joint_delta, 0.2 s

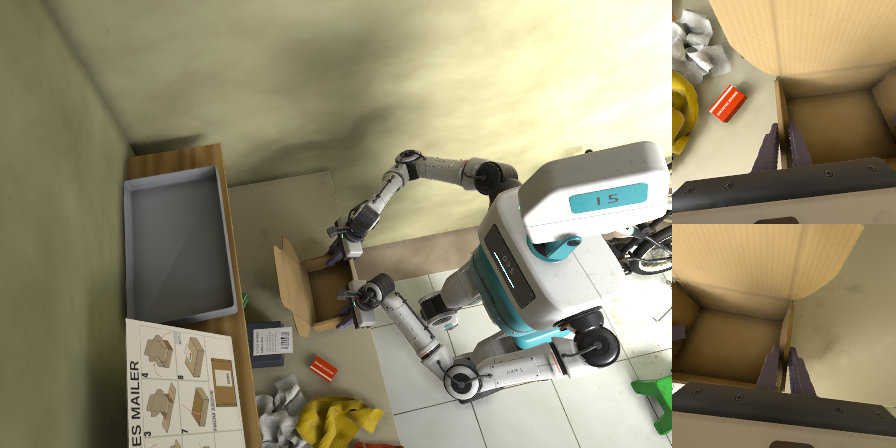R joints 32 48 -33 113 42 -92 45, 509 -294 842, 40 -4 -92, -11 -99 -1, 17. L joints 65 -4 -74 72 39 -88 64, 544 -89 835, 39 -4 -92, -11 -99 0, 17. Torso joints 345. Base. Camera 715 287 2235, -17 -44 -88, -95 32 2

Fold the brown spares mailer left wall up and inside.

R483501495496487519500499 L491502489496495514504499 B500500500
